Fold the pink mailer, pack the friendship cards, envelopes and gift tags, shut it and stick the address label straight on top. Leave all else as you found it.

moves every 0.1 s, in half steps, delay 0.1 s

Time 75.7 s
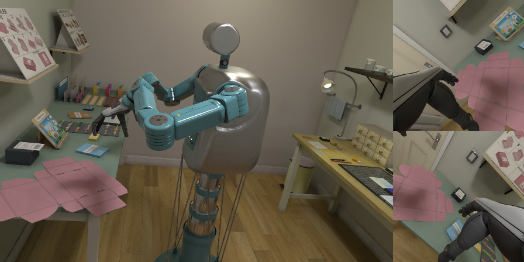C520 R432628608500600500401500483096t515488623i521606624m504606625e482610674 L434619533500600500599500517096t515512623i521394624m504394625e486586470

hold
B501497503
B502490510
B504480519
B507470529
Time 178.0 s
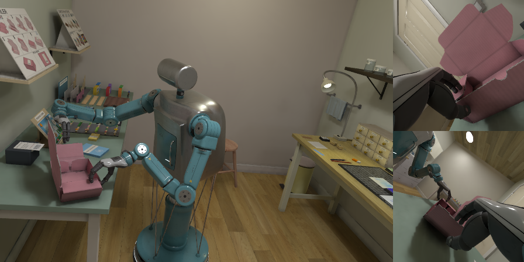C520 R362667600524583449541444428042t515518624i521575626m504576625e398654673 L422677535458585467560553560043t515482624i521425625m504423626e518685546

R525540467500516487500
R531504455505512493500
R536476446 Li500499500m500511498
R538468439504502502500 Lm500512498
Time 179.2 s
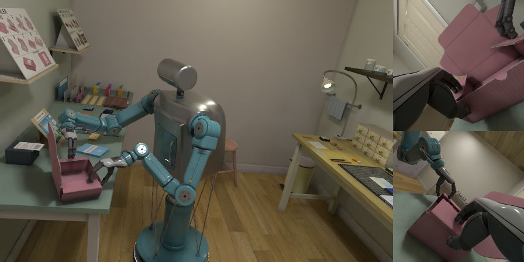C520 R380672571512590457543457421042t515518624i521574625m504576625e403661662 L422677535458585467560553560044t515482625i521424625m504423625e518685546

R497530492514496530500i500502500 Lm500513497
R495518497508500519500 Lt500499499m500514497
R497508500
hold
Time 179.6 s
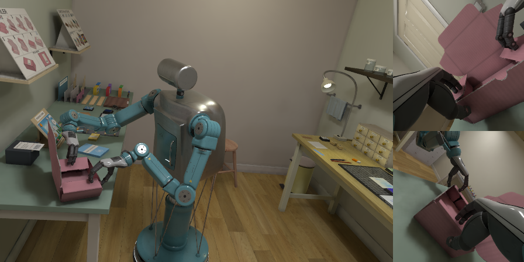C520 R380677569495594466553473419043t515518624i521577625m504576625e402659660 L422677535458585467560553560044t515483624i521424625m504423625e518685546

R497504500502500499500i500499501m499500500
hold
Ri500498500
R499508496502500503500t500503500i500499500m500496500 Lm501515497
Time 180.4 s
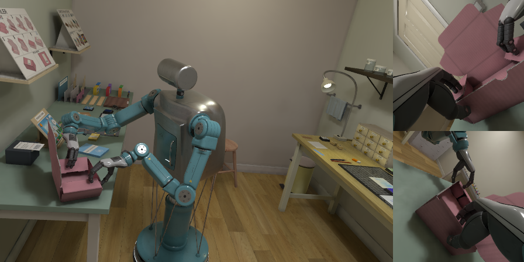C520 R379681567486595471555483418038t515521625i521577626m504572625e402659659 L422677535458585467560553560044t515483624i521424625m505424625e518685546

R496518501514504504500t500506499i500494499m500497499 Lm500515497
R497518502514504504500
R497518502512504503500t501504499i500494499m500495499
R495516504511504504500i500496500m500497500
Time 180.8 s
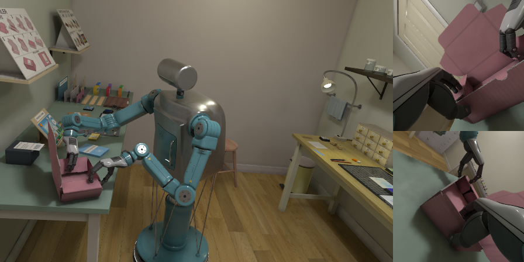C520 R378684568480596480554494416030t515527624i521573625m504571625e401658657 L422677535458585467560553560043t515482624i521424625m504424625e518685546

R497512502509502505500t500502500 Lm500516497
R497510502508502507500t500503499i500497500m500498500 Lt501498501
R497512502508504507500t500504499i500496499m500497500
R497512502508504507500t500505499i500495499m500497500
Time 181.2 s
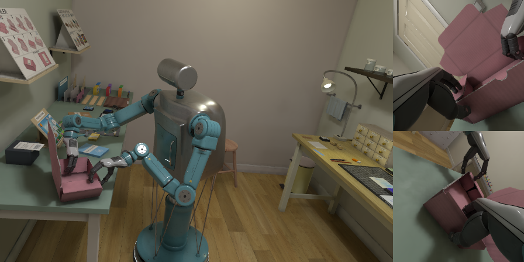C520 R378686568477596487553501415025t516529623i521570625m504568624e401657656 L422677535458585467560553560043t515482624i521424625m504424625e518685546

R497512502t500505499m500497500
R495510504504500502500t500505499i500495500m500497500
Rt501506499m500496500e495494504 Lt500498499
Rt501507498i500494499
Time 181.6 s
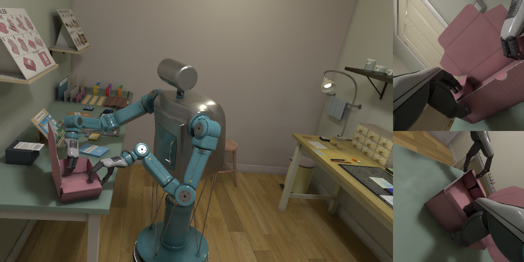C520 R378687568473596490551505414019t515533623i521568624m504566624e401657656 L422677535458585467560553560043t515482625i521424625m504424626e518685546

Rt501509498i500493498m500495499 Lm500517496
R499502498500500500500t501509498i499492498m500494499 L499502498500500500500
Rt501510497i499492498
Rt501512496i499491498m501494499 Lm501513496
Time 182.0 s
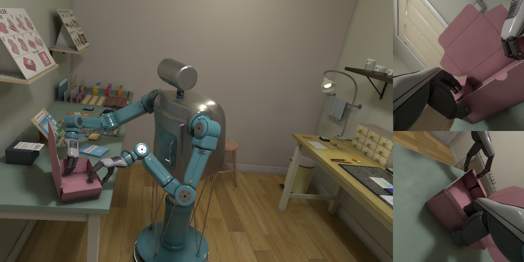C520 R378687569473596490551506414016t515534623i521566624m504565624e400656656 L422676535458584467560554559042t515482624i521424625m503427625e518685546

Rt502514496i500491498
Rt502515495i500490497m500493498 Lm501507497
Rt502516495i500490497 Lt501496499m501506498
R498504501500500497500t502517494i500489497m500492498 L500514500505500493500m501504499
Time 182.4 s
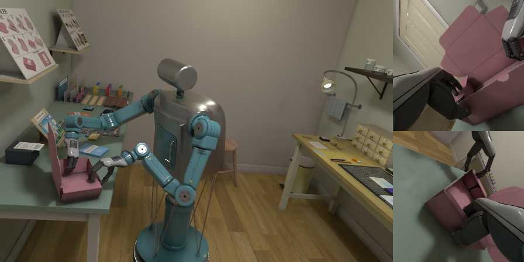C520 R378687568473596490552506415015t516534623i521565625m504564625e400656656 L422676535457584467560554559040t515483625i521424625m504433623e518685546

R497506502t502518493m501492497 L500524500508500491500t501495499m500502500
R497508502503502500500t502519493i499488496 L500526500m500501501
R497510502504502502500t502520493i499487496m500491497 L500524500505500493500t500496500m500500501
R498508504495500504500 Lm500499502
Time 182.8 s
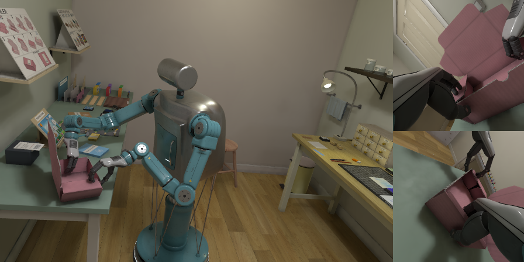C520 R378687569473596491551506414013t515536623i521564625m504563625e400656656 L422676535459585468561552560039t515481624i521424625m505431622e517685546

R498508507484494505500t503520492i499486495m500490496 Lm500498503
R498506507475492504500 Lt500499500
R498504507474490503500t504521491i500484494m501489495 Lm499497504
R496502508473490504500 Lm499496504
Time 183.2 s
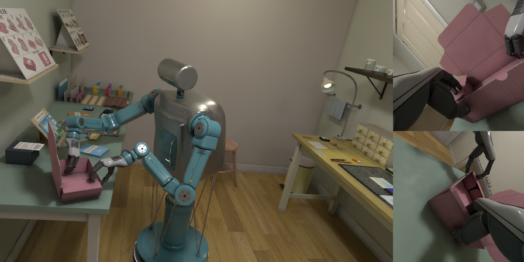C520 R378687569470593480554499416011t515538622i520564625m504563625e402659661 L422676535459586468561551560038t515480624i521424625m505429622e517685546

R497502505473490504500t504521491i500482494m501488495 Lm499495504
R497500505471490505500 Lt500500501
R497500505471490505500t503521491i498480493m500487494 Lt500501500m500495504
R497500502480494503500t503521490i498479491m500486493 L498522497t500502500m500495504
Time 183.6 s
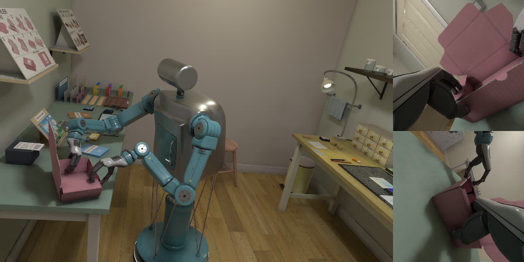C520 R377687570469587461560485421010t516540622i522565625m504564626e405663668 L422676535459586468561551560039t515480624i521424625m504427623e517685546

Lm500495504
Rt504522490i499478491m501485493
R499500498
Rt504523489i499477490m501484492 Li500501500m500501501
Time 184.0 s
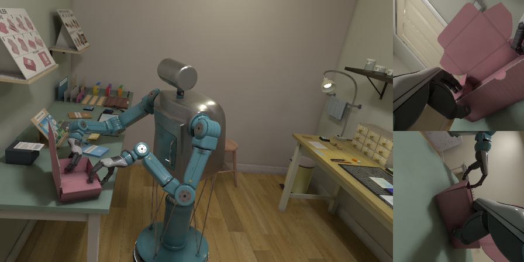C520 R377687570469583453562480424008t515540621i521564625m504563626e406665671 L422677535459586468561552560044t515482624i521424625m504421627e518685546

R502500499496502508500 Lm500502501
R502502499492504522500 Lm501503501
R504504499490506529500 Lm501504500
R503504498488506530500 Li500502500m501505500
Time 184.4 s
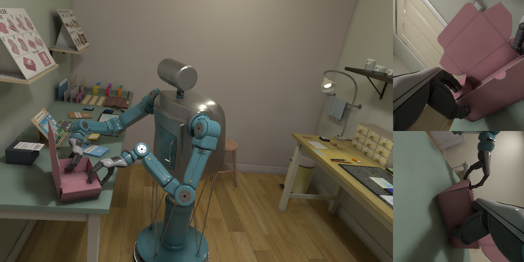C520 R377687570462579452562483424008t515540621i520564625m504563626e407666673 L422677535459586468561552560046t515482624i521423625m504419628e518685546

R505508496488506530500 Lm500506500
R503518495488506527500 Lm500506499
R502528493499512524500 Lm500507499
R503532490510520525500t502527486i500482492m500490495
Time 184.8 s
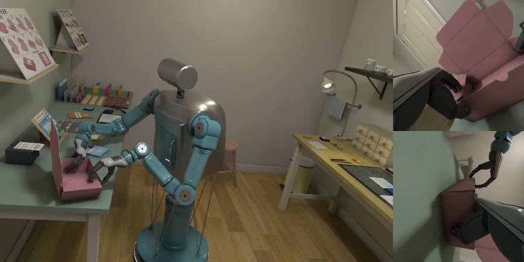C520 R377686570448568449561489422006t517539622i520561624m505560625e411669676 L422676535459585468561552560044t515482624i521425625m504421627e518685546

R504532489510520523500t502528486i500482492m500489495 Lm501508498
hold
Lm501510497
Lm500511497
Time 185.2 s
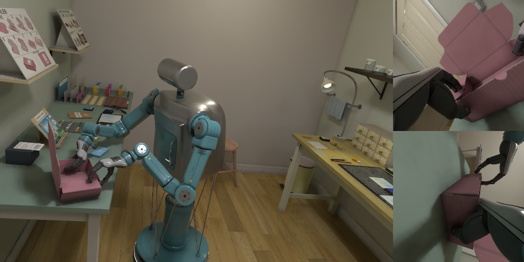C520 R377687570439568461553499415003t517539622i518557623m504558624e413671673 L422677535459585468561552560045t515482624i521424625m504420627e518685546

Li500502500m500512497
R500524497491494507500 Lm500512497
R499528498485484504500 Li500503500m500512497
R497532500481480502500
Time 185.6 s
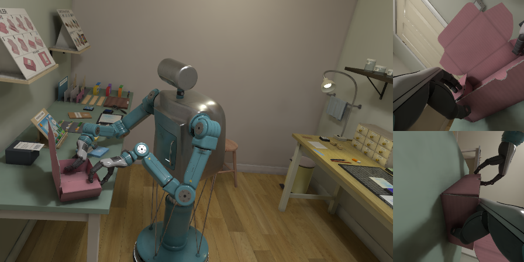C520 R377687570441568458555496417003t517539622i518556623m504557624e412671674 L422677535459585468561552560043t515482624i521424625m504423625e518685546

R495534504478478502500 L499520498m500510498
R495536504484486505500
R497536502497498512500t503533484 Li500500501m500508499
R499540498503508513500 Lt499498500
